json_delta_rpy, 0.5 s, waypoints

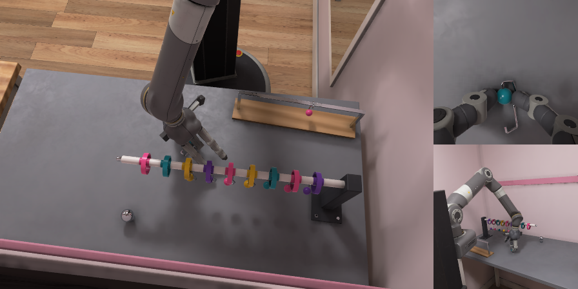R 537 -190 827, -2 19 -98, 85 52 9, 17, tips 0 -23 176, 30 121 160, 0 18 178, -30 124 157. Base. Camera 957 -191 1784, -37 7 -92, 20 98 0

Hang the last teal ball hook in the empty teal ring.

{"arm": {"position": {"x": -5.4, "y": 2.3, "z": 20.6}, "rotation": {"roll": -0.1, "pitch": 0.2, "yaw": -0.5}, "grip": 0.00, "thumb": {"thumb_x": 0.0, "thumb_y": 6.6, "thumb_z": -2.5}, "index": {"index_x": 0.0, "index_y": -14.1, "index_z": 10.4}, "middle": {"middle_x": 0.0, "middle_y": -10.9, "middle_z": -4.4}, "ring": {"ring_x": 0.0, "ring_y": -14.9, "ring_z": 11.9}}, "base": {"forward": -0.2, "left": 0.0, "turn_left": 0.0}}
